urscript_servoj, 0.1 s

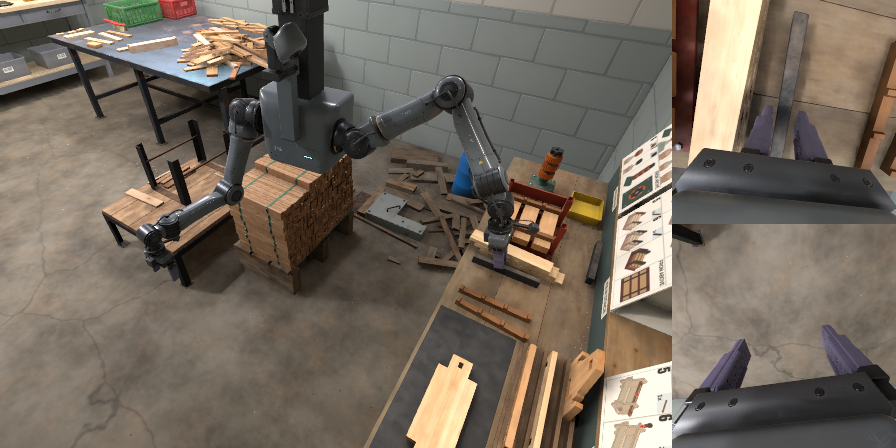R joints 20 4 12 76 0 -96 -13, 536 -357 603, 0 0 -100, 0 100 0, 94. L joints 16 133 -69 97 -35 19 -12, 153 800 894, 3 29 -96, 100 -10 0, 30. Torso joints 270. Base. Camera 1106 679 1746, -67 -33 -66, -45 89 2
servoj([0.3442, 0.0753, 0.2071, 1.3225, -0.0008, -1.6746, -0.2192]) # right
rq_move(0) # right
servoj([0.2768, 2.3181, -1.1972, 1.6886, -0.6024, 0.3336, -0.2117]) # left
rq_move(174) # left
set_torso([0.270])
set_base([0.000, 0.000, 0.0000])

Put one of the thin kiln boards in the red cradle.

servoj([0.3446, 0.0746, 0.2063, 1.3223, -0.0005, -1.6745, -0.2186]) # right
servoj([0.2592, 2.3844, -1.1647, 1.6514, -0.6431, 0.4556, -0.2450]) # left
set_base([0.000, 0.000, 0.0002])
